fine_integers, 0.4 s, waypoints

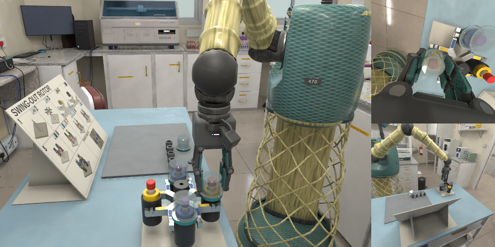R 895 -163 142, -1 1 -100, 50 -87 -1, 42. Camera 1387 5 475, -84 -40 -37, -43 90 1
89538,-16295,14159,-30261,-8044,80,4196

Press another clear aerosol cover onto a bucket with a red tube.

89559,-16329,14126,-30267,-8035,70,5315
